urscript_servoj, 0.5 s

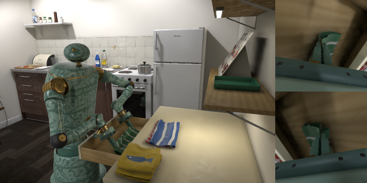R joints 40 33 -74 124 36 -109 21, 427 -109 689, 56 1 -83, -83 0 -56, 4. L joints 72 45 -108 128 38 -95 39, 430 170 690, 57 0 -82, 82 -1 57, 3. Torso joints 214. Base. Camera 992 -1148 1392, -34 90 -27, 94 35 -2
servoj([0.7035, 0.5832, -1.2864, 2.1640, 0.6332, -1.8989, 0.3708]) # right
rq_move(246) # right
servoj([1.2555, 0.7881, -1.8928, 2.2335, 0.6711, -1.6537, 0.6808]) # left
rq_move(247) # left
set_torso([0.214])
set_base([0.000, 0.000, 0.0000])

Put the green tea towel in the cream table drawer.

servoj([0.6621, 0.5931, -1.3314, 2.1670, 0.5364, -1.8718, 0.3974]) # right
rq_move(251) # right
servoj([1.2139, 0.7794, -1.9374, 2.2359, 0.5890, -1.6765, 0.7398]) # left
rq_move(254) # left
set_base([0.000, 0.000, 0.0001])
